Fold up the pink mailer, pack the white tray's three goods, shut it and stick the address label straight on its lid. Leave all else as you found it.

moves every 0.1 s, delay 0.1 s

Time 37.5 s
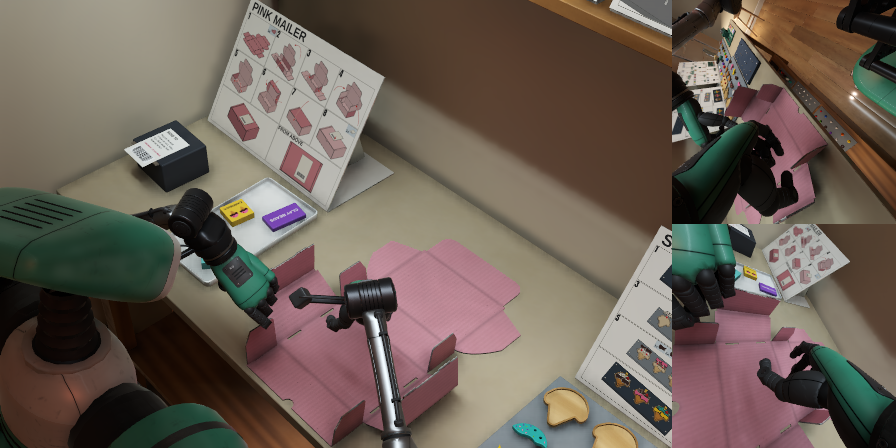C543 R510784495500600500504500600029t566567598i520625611m503598627r486570617l474549593e519762392 L465782507511592538432479570012t517472606i518434608m507457574r490460566l478461559e371765524

Rt489518488i503505495m501510492r500523488l494535487
Rt495503500i501483512m500493505r500503498l499509493
Rt501488512i497437516m500444521r501477514l500495504
Rt494477521i495408485m501403494r505424508l507458514
Rt482469522i495428452m501408453r507404469l516424492
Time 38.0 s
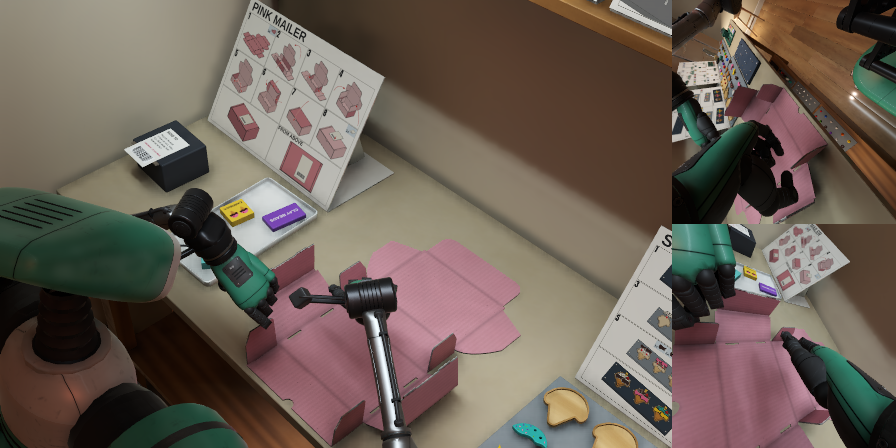C543 R510784495500600500504500600007t558599579i525613616m504630619r483632609l459616592e519762392 L465782507511592538432479570012t517472606i518434608m507457574r490460566l478461559e371765524

Rt478478514i498469454m500453440r505434443l517433461
Rt483489505r502478452l516468455
Rt494494501i500499494
Rt498496501i500501495m500500496r500500495l501500493
R500503500t499496502r500500498 L500500500
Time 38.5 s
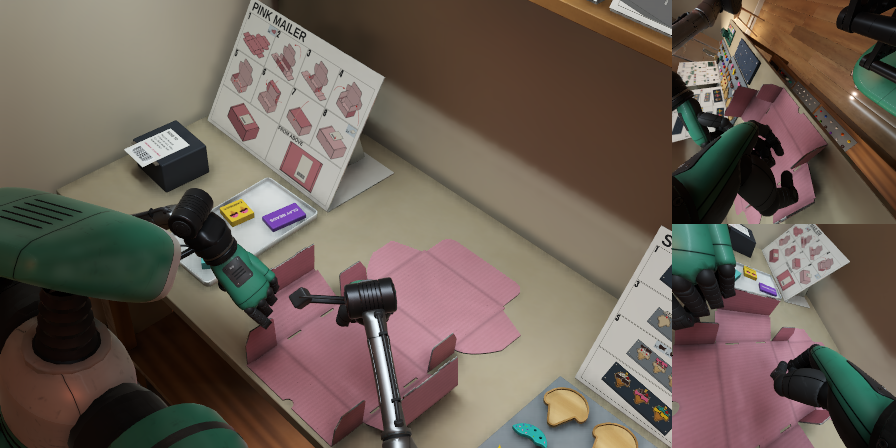C543 R510784495500600500504500600000t535569600i521541567m505540566r490537562l479536559e519762392 L465782507511592538432479570012t517472606i518434608m507457574r490460566l478461559e371765524

R499519500t499497501i500501497r500500498l500500498 L500503500
R499536500r500500498l500500498 L500505500
R500544500l500500498 L500507500
R500543500r500501499l500500498 L500507500
R499539500r500501499 L500507500
